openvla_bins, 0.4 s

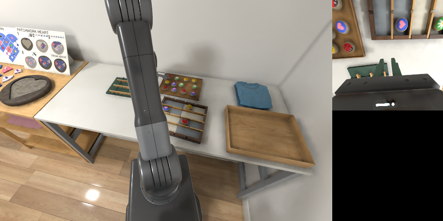R -82 -106 877, 0 64 77, -26 74 -62, 20. Base. Camera 1512, 0 -64 -77

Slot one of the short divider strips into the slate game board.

62 108 150 129 122 124 47 128 128 128
